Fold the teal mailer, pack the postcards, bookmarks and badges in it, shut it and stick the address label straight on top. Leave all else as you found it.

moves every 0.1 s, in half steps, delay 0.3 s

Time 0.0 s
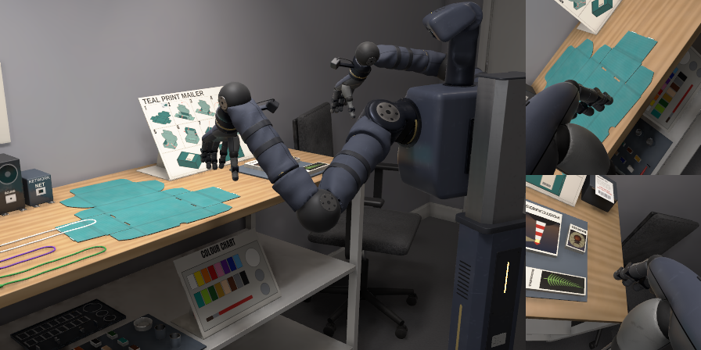C515 R566576723500600500460500592096t515488623i521606624m504606625r487607622l472604602e652541727 L477590599500600500540500408096t515512623i521394624m504394625r487393622l472396602e530598545

hold
R500496500 L500496500
R500486500e500486500 L500486500e500486500
R500472500e500470500 L500472500e502470500
R502458500e500458500 L502458500e500458500
R502450500e500454498 L502448500e496454501
R502448500e500454498 L500448500e494454501
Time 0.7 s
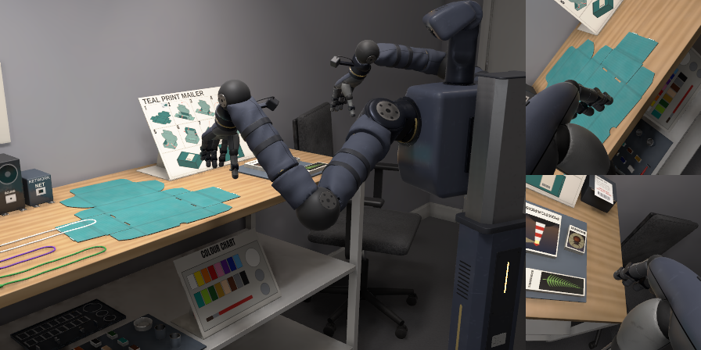C515 R566574723500600500460500592096t515488623i521606624m504606625r487607622l472604602e652540727 L477588599500600500540500408096t515512623i521394624m504394625r487393622l472396602e529597545

R500454500e500458500 L500454500e496458501
R500458500e500460500 L500458500e500460500
R500460500e500458500 L500458500e500460500
R500460500e500458500 L500460500e500460500
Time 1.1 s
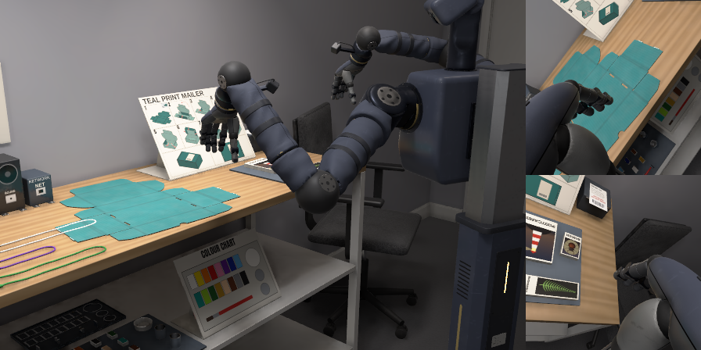C515 R566564723500600500460500592096t515488623i521606624m504606625r487607622l472604602e652530727 L477578599500600500540500408096t515512623i521394624m504394625r487393622l472396602e529588545

R500460500e500460500 L502460500e500460500
R500460500e500462500 L502462500e502462500
R500462500e500462500 L500462500e502462500
R500462500e500460500 L500460500e500460500
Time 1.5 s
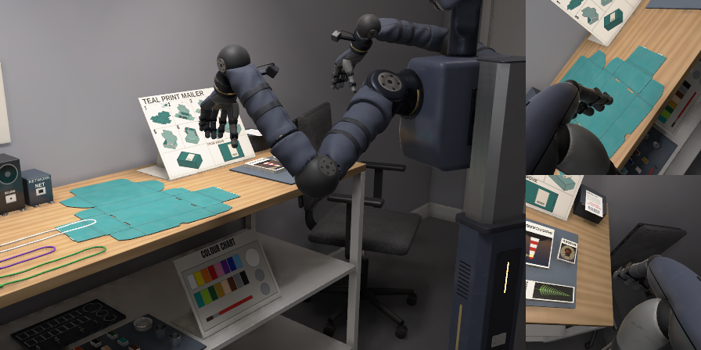C515 R566555723500600500460500592096t515488623i521606624m504606625r487607622l472604602e652521727 L477569599500600500540500408096t515512623i521394624m504394625r487393622l472396602e528579545

R500462500e500460500 L500462500e502460500
R502466500e500464502 L500468500e506464499
R502478500e501474504 L500478500e508472499
Re500488502
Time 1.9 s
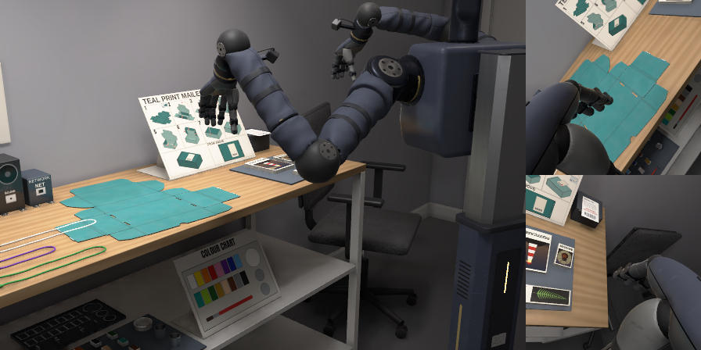C515 R566547723500600500460500592096t515488623i521606624m504606625r487607622l472604602e652513727 L477560599500600500540500408096t515512623i521394624m504394625r487393622l472396602e528570545

hold
hold
hold
hold
